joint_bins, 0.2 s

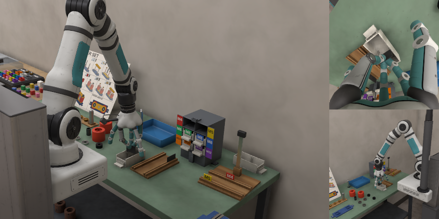R joints -19 22 126 -9 32 25, 468 117 69, 4 -7 -100, 100 2 4, 0, tips 0 -7 145, 90 -29 145, 6 6 147, -6 6 147, -89 -29 145. Torso joints 710. Base. Camera -561 -976 852, 69 62 -38, 68 -73 4

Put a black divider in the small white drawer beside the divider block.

130 128 129 136 125 119 0 128 128 128 128 128 128 128 128 128 128 128 128 128 128 128 128 128 128 128
